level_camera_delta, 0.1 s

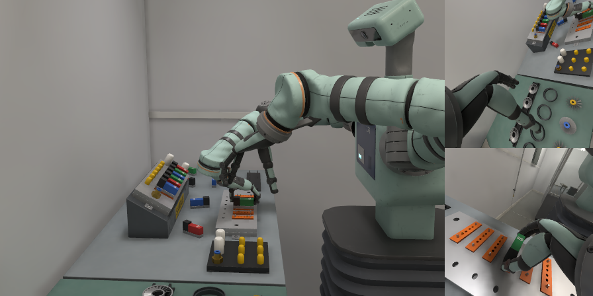R 68 490 1363, 5 88 47, 100 -1 -7, 63, tips 13 2 104, 16 78 105, 3 78 105. L 52 251 786, 0 100 0, 84 0 -55, 81, tips 13 10 103, 18 -89 104, 3 -90 105. Base. Camera 549, 0 22 97, 100 0 0

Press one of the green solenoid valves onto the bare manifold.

R500498499500500501502t500500500i500501500m500501500 L501500500 B500500500
